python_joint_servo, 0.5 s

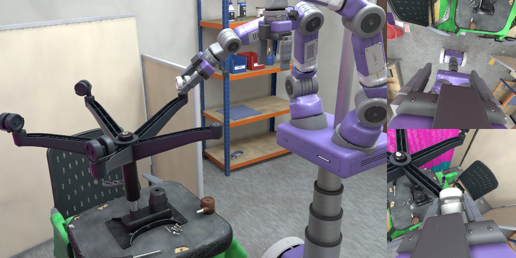R joints -72 43 -85 100 -1 27 5, 561 -227 530, 64 -40 -66, -21 -91 35, 55. L joints -41 22 -21 61 -11 105 19, 418 99 637, 0 0 -100, 0 -100 0, 94. Torso joints 366. Camera 1117 932 860, -42 -83 -37, -88 47 -4
right.servo_j([-1.249, 0.755, -1.485, 1.752, -0.024, 0.467, 0.095])
right.gripper.move(0.055)
left.servo_j([-0.722, 0.390, -0.360, 1.068, -0.197, 1.834, 0.339])
left.gripper.move(0.094)
torso.move(0.366)

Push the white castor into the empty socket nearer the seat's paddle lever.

right.servo_j([-1.190, 0.777, -1.436, 1.771, -0.011, 0.407, 0.101])
right.gripper.move(0.045)
left.servo_j([-0.713, 0.407, -0.360, 1.046, -0.191, 1.840, 0.331])
